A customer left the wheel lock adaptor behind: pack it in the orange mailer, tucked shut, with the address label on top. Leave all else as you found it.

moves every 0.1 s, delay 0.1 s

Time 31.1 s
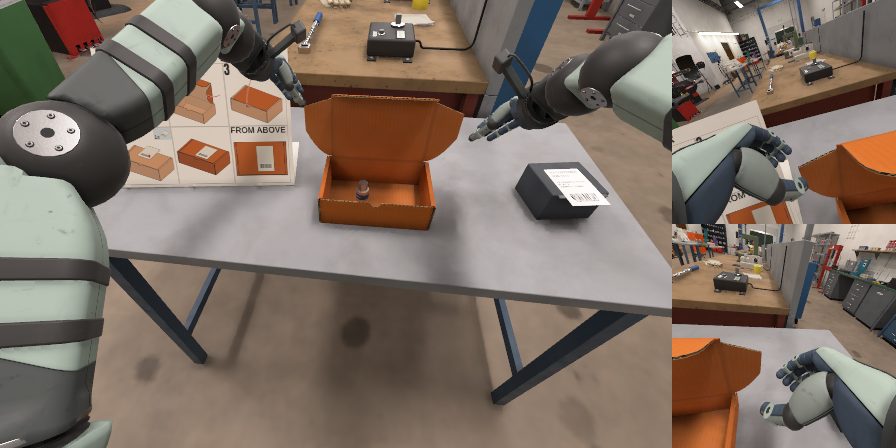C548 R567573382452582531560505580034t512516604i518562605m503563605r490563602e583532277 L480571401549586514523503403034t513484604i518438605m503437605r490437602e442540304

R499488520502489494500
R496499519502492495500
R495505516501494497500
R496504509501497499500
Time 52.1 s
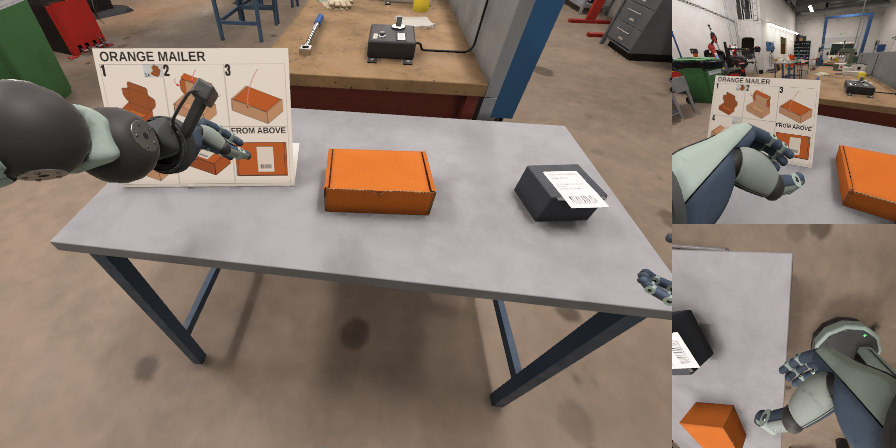C547 R620590318439520577500597475053t513507604i518572605m503572605r490572603e607527244 L462570352561566543557500418020t512477604i517444605m503444605r490444602e404522264

B528459514
B531455515
B531456515
B528461513
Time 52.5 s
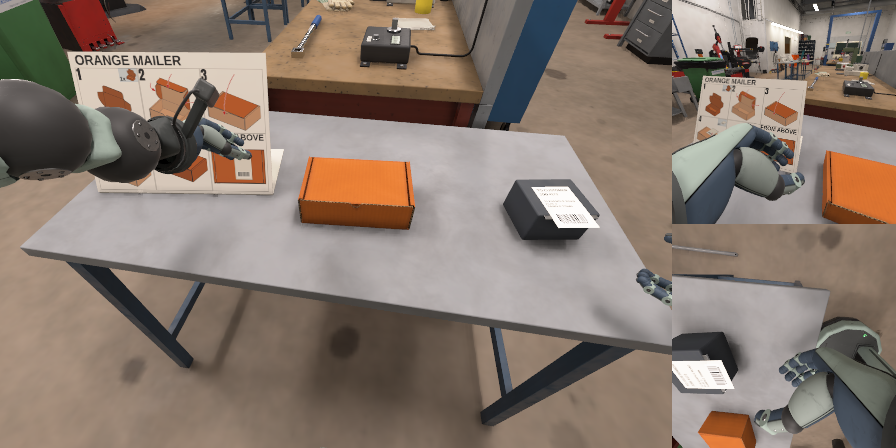C548 R619592317439520577499597474053t513507604i518572605m503572605r490572603e604526243 L461570352561567542557500418020t512477604i517444605m503444605r490444602e401522262

B522469511
B513480507
B505492503
hold
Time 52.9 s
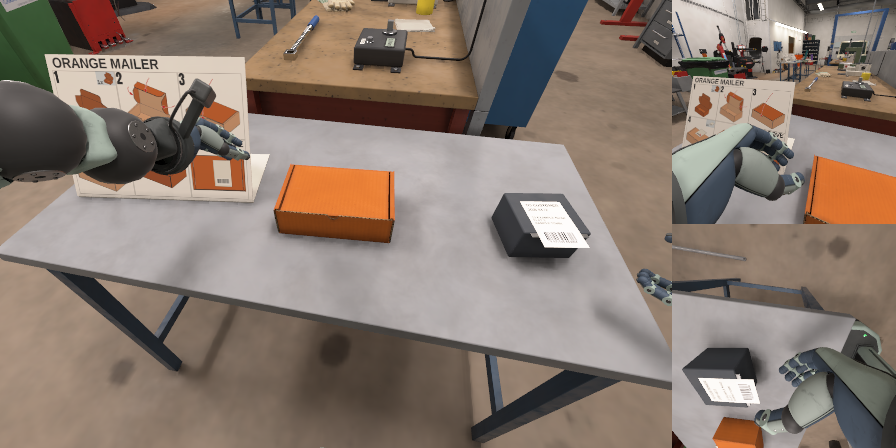C548 R618592317439520576499597474053t513507604i518572605m503572605r490572603e603526242 L461570351561567543557500418020t512477604i517444605m503444605r490444602e400522261

hold
hold
hold
hold
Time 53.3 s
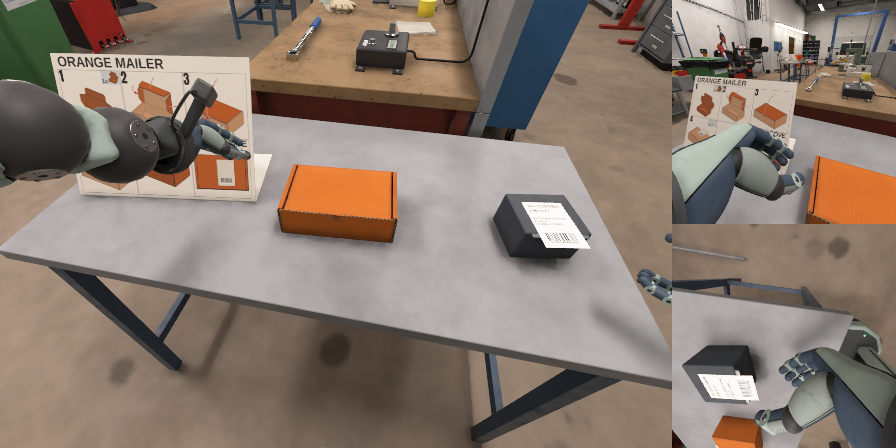C548 R619591317439520577499597474053t513507604i518572605m503572605r490572603e605526243 L462570352561567543557500418020t512477604i517444605m503444605r490444602e402522262

hold
hold
hold
hold
